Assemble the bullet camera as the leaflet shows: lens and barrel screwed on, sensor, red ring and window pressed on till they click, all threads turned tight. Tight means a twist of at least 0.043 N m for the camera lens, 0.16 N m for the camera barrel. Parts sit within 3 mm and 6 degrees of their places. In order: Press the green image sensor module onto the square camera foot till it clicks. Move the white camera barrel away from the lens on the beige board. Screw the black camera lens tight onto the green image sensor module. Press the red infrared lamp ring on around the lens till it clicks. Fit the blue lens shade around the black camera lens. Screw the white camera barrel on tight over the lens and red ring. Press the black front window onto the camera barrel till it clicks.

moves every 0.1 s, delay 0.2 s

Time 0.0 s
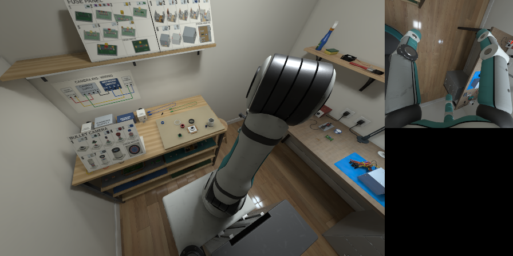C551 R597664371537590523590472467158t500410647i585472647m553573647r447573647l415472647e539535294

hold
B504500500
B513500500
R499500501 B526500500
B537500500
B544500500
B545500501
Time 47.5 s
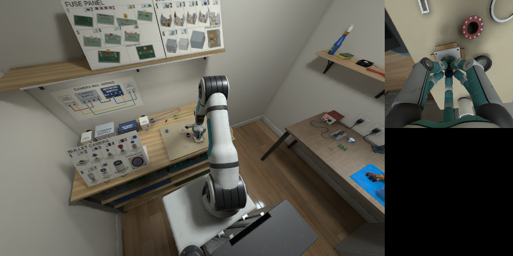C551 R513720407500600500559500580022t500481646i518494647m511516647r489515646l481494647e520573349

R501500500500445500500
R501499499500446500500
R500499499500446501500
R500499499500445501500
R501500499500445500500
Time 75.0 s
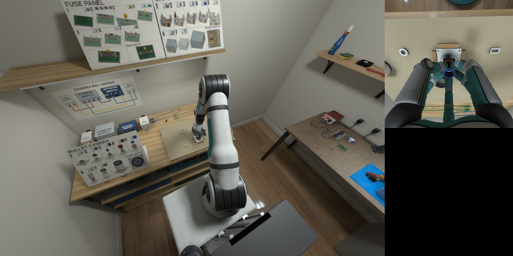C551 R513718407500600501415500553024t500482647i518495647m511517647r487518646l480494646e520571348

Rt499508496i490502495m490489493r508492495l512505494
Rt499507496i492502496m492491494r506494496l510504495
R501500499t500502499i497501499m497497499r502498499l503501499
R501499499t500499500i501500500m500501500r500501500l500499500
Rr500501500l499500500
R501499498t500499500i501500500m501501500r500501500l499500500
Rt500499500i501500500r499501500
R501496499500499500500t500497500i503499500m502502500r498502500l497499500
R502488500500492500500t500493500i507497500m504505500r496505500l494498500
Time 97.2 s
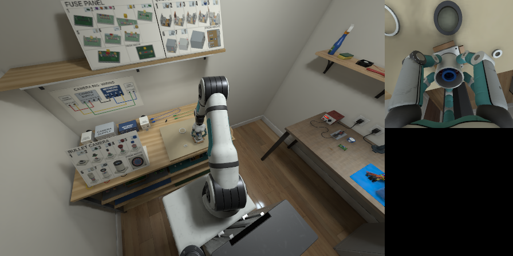C551 R513720407500600500570500429058t500462647i536489646m522530647r479530646l465489647e519574349

R501499499501448500500
R500499499500448500500
R500499499500449500500r500501500
R500500499500449500500
R501500499500448500500
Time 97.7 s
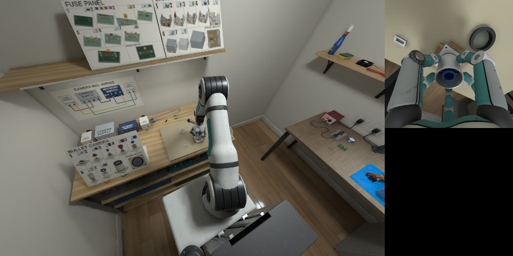C551 R513720407500600500597500526060t500462647i536488646m523531647r478530647l464489647e519574349

R501499499500448500500
R501499499500448501500
R500499499500448500500
R500499500500448500500
R500499500500449500500
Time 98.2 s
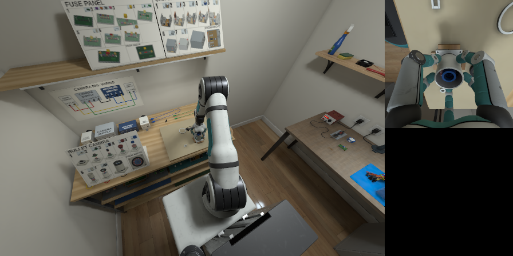C551 R513721407500600500544500590060t500462647i536488646m523531647r478531647l464489647e520574349

R501499499500449500500
R501499499500448500500
R501499499500448500500
R500499499500448500500
R500499499500448500500
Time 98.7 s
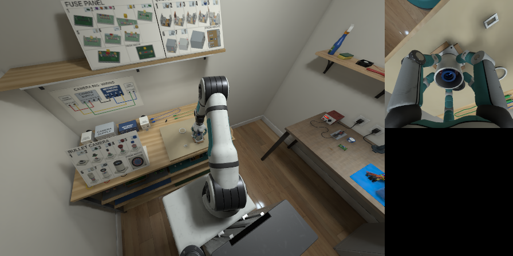C551 R513720407500600500444500583060t500462647i536488646m523531647r478531647l464489647e520574349

R500499499500448500500
R501499499500449500500
R501500499500449500500
R500499499500452500500
R500499499500469500500
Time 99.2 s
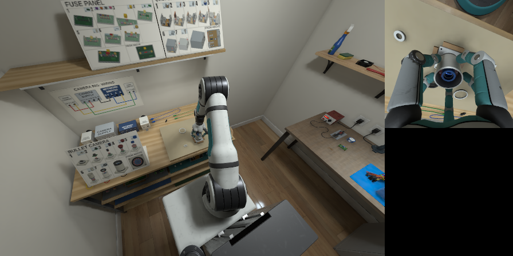C551 R513720407500600500401500512060t500462647i536488646m523531647r478531647l464489647e520574349

hold
R501500499501498500500
hold
hold
Rt500503499i499501500m498498499r501498500l502500500
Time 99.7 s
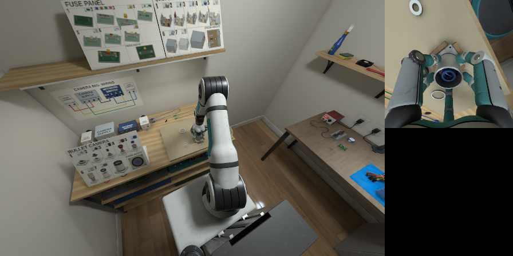C551 R513721407500600500406500466060t500462647i536488646m523531647r478531647l464489647e520574349

Rt500506499i496502500m496495499r503496500l505501500
Rl505501500
Rt500505500i496501500m497496500r503496500l505502500
Rt500499500i496501500m500501500r500499500l500500499
R500499499t500503499i496501499m497496498r502496498l505502498
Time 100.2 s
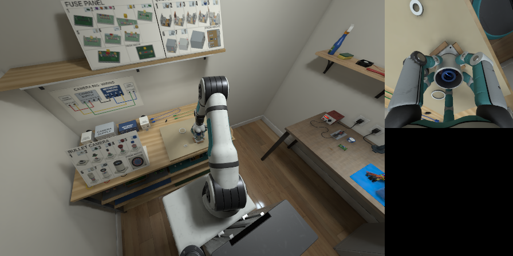C551 R513721407500600500406500466053t500466647i533489647m520527647r480528647l467489647e520574349

Rt500507497i492503497m494492496r505492496l510503496
Rt500510496i489504495m492489495r508489495l514504495
R500499499500504500500
R500499499500522500500
R500499499500541500500
R500500499500551500500
R501500499500553501500
R501499499500553501500
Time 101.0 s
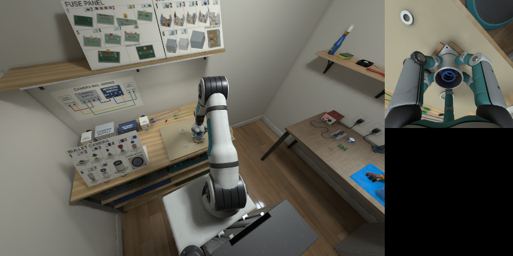C551 R513721407500600500400500496050t500466646i532490646m520526646r481527646l468490647e519574349

R500499499500554500500
R500500499500554500500
R500500499500553500500
R501499499500553500500
R501499499500553500500
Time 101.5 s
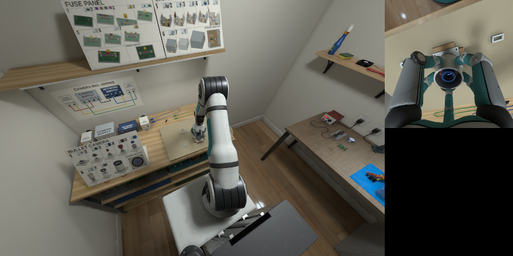C551 R513721407500600500441500581050t500466646i532490646m520526646r481527646l468490646e520574350

R500500499500553500500
R500500499500553501500
R500499499500553501500
R500499499500554500500
R500500499500554500500
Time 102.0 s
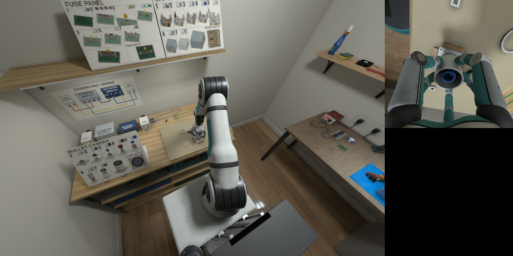C551 R513721407500600500534500594050t500467646i531490646m519527646r481527646l468490646e520574350

R500500499500553500500
R500499499500553500500
R500500499500553500500
R500500499500553500500
R500499498500553500500
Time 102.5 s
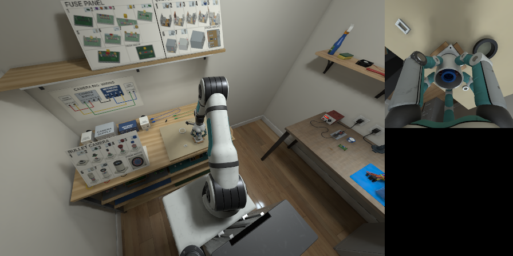C551 R513721407500600500597500525050t500467646i532490646m520527646r481527646l468490646e519574350

R500500499501554500500
R500500499501554500500
R500499499500553500500
R500500499500549500500
R500500499500531500500
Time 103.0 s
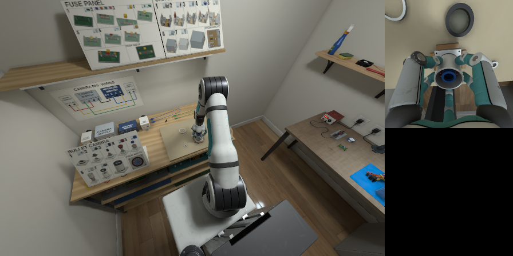C551 R513721407500600500567500426050t500467646i532490646m520526646r481527646l468490646e520574350

R500499499500512500500
hold
hold
Rt500506498i491503497m494493497r504492497l510502497
R500498499t500502499i497501499m498498499r502497499l503501499
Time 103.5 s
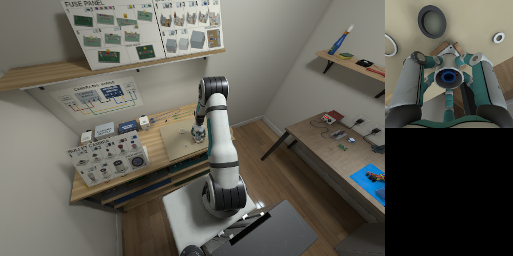C551 R513721407500600500535500406051t500466646i532490646m520527646r481527646l468490646e520574350

R500498499500499500500t500499500i501500500m501500500r500501500l499500500
R500498499500497500500
R500499499500493500500t500499500m500501500r500501500l499500500
R500499499501486500500i500499500m500501500r499501500
R500499499501471500500t500498500i501499500m501501500l498500500
R500499499500457500500r499501500
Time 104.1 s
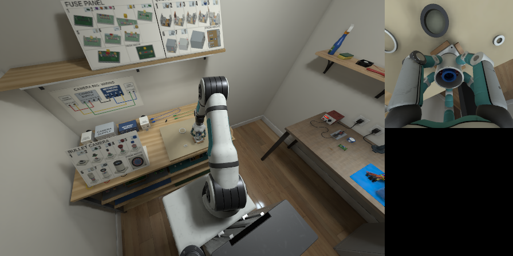C551 R513721407500600500546500411055t500464646i534490646m521529646r480529647l467489647e520574350

R501499499500450500500t500499500
R501499499500448500500t500501500
R501499499500448500500t500501500
R500499500500448500500t500499500m500501500r499501500l499499500
R500499500500448500500t500499500i501500500
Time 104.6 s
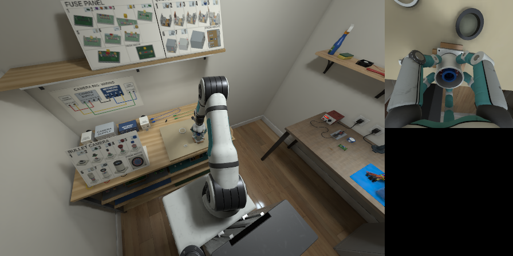C551 R513721407500600500595500469057t500463646i535489646m522529646r479530647l465489647e520574349

R500499499500448500500
R501499499500449500500m500501500
R501499499500449500500t500499500r499500500
R501499499500448500500
R500499499500448500500i500499500
